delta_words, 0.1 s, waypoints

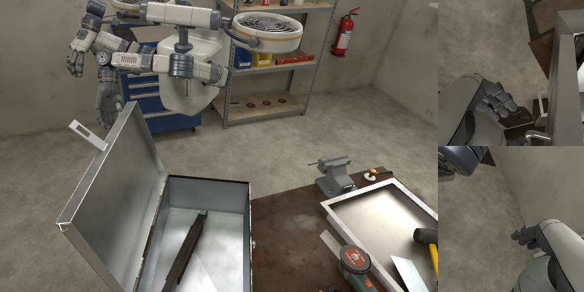R -463 525 1086, 0 100 0, -41 0 -91, 96, tips 15 -12 123, 21 106 124, 4 106 125, -13 107 122, -28 104 102. L -296 587 833, 41 22 -88, 32 -94 -9, 36, tips 15 -21 124, 21 -73 125, 4 -72 125, -12 -73 122, -28 -75 109. Camera 1815, 4 63 78, 100 -7 0

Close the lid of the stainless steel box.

R right 0 tipaway 0 L left 10 down 7 near 12 tipnear 1 tipright 2 open 1t500500500i500500500r500500500l500499500
